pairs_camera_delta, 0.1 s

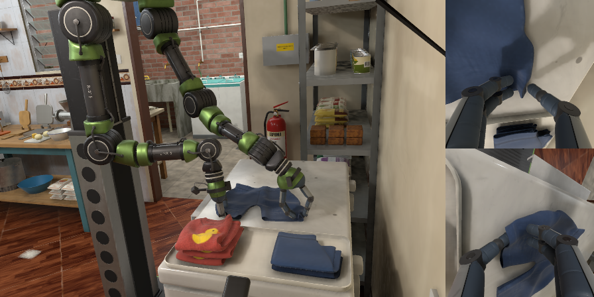R 0 210 1213, 16 71 69, -7 -68 73, 23, tips 0 -21 145, 12 19 147, -12 19 146. L 250 212 1152, 24 97 10, 92 -19 -34, 22, tips 0 21 145, 12 -19 146, -12 -17 146. Base. Camera 598, -9 -95 -30

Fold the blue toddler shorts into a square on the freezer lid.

R: position x=+0 y=-3 z=+1 grip=+15 thumb thumb_x=+0 thumb_y=-7 thumb_z=+0 index index_x=+0 index_y=+7 index_z=+0 middle middle_x=+0 middle_y=+8 middle_z=+0 | L: position x=+3 y=-2 z=-2 grip=+15 thumb thumb_x=+0 thumb_y=+6 thumb_z=+0 index index_x=+0 index_y=-8 index_z=+0 middle middle_x=+0 middle_y=-10 middle_z=+0 | base forward=+0 left=+0 turn_left=+0.0
